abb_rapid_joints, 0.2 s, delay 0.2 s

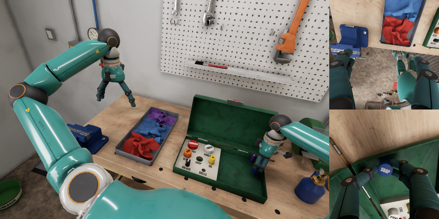R joints 95 77 -67 103 96 -90 -113, 499 -277 54, 0 0 -100, -95 31 0, 23, tips 0 -20 146, 12 20 147, -12 21 146. L joints 135 93 -80 97 -63 114 -51, 416 357 297, 0 0 -100, 0 -100 0, 126, tips 0 75 145, 12 -74 147, -12 -74 147. Torso joints 428. Base. Camera -119 7 665, 81 22 -55, 29 -96 5
T_ROB_R: MoveAbsJ [95.3,76.8,-67.0,103.1,96.0,-89.9,-113.1], vmax, fine, tool0;
T_ROB_R: g_MoveTo 23.1;
T_ROB_R: Set_thumb [0.0,-19.7,145.5];
T_ROB_R: Set_index [11.5,20.1,146.6];
T_ROB_R: Set_middle [-11.5,21.0,146.2];
T_ROB_L: MoveAbsJ [135.0,93.4,-79.6,97.1,-62.8,114.4,-51.4], vmax, fine, tool0;
T_ROB_L: g_MoveTo 126.1;
T_ROB_L: Set_thumb [0.0,75.1,145.4];
T_ROB_L: Set_index [11.5,-74.1,146.5];
T_ROB_L: Set_middle [-11.5,-74.1,146.5];
Set_torso [427.8];
Set_base [0.0,0.0,0.0];

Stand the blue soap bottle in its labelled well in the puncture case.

T_ROB_R: MoveAbsJ [97.6,77.2,-65.5,102.4,98.0,-93.1,-113.3], vmax, fine, tool0;
T_ROB_R: g_MoveTo 8.3;
T_ROB_R: Set_thumb [0.0,-11.8,142.6];
T_ROB_R: Set_index [11.5,15.0,145.3];
T_ROB_R: Set_middle [-11.5,15.1,144.3];
Set_base [-0.1,-0.2,0.0];
